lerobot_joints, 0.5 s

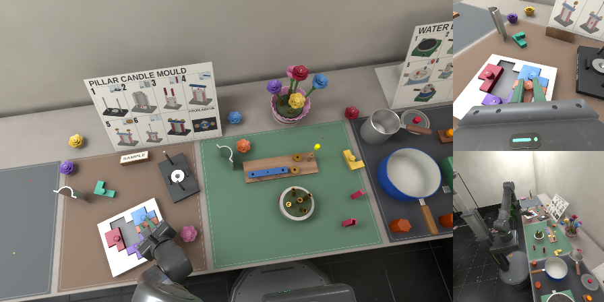R joints -64 56 97 39 -31 159, 425 466 844, 62 52 -58, 64 -77 0, 17. Torso joints 478. Base. Camera 276 182 1775, 36 -1 -93, -14 -99 -4
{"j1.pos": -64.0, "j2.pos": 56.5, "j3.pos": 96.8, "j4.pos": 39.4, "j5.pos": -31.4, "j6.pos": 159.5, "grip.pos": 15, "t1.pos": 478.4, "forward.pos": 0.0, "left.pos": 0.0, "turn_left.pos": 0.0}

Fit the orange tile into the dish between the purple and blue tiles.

{"j1.pos": -64.0, "j2.pos": 57.3, "j3.pos": 96.8, "j4.pos": 38.0, "j5.pos": -32.0, "j6.pos": 160.7, "grip.pos": 29, "t1.pos": 478.4, "forward.pos": 0.0, "left.pos": 0.1, "turn_left.pos": 0.0}
